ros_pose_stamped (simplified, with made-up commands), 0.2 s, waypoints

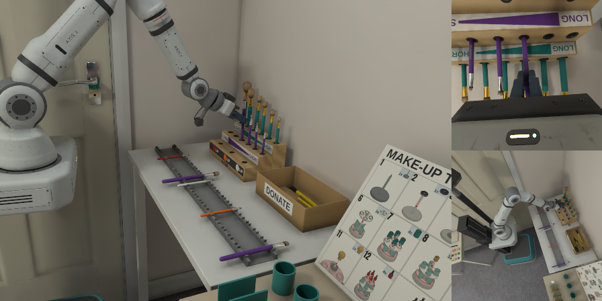R 718 162 158, 81 20 -55, -23 97 1, 8. Camera 259 -1057 522, 29 89 -35, 95 -30 4
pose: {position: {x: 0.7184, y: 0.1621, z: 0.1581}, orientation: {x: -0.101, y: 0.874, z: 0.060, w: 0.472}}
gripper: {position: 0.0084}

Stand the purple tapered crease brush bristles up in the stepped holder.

pose: {position: {x: 0.7186, y: 0.1621, z: 0.1241}, orientation: {x: -0.101, y: 0.876, z: 0.061, w: 0.467}}
gripper: {position: 0.0004}
